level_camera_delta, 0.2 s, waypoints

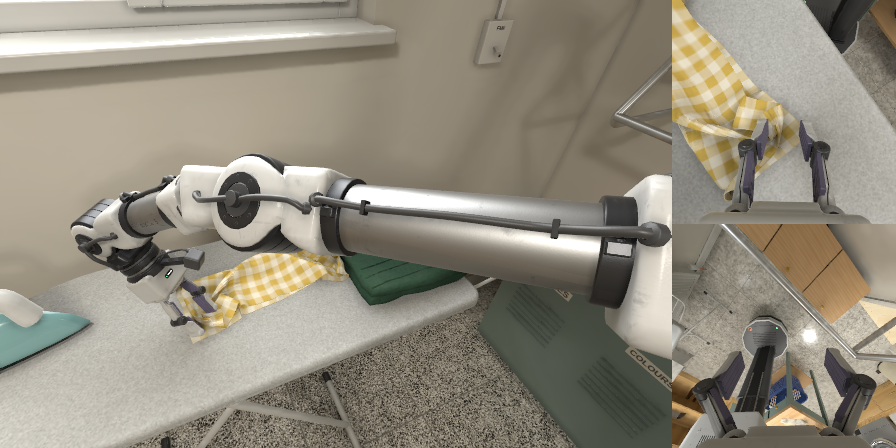R 896 131 398, 0 100 0, 94 0 -35, 96. L -218 549 380, 49 87 -10, -19 0 -98, 40. Camera 1461, 3 64 76, 100 -4 0

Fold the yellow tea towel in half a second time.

R500500499500500500500 L497483502502510503500
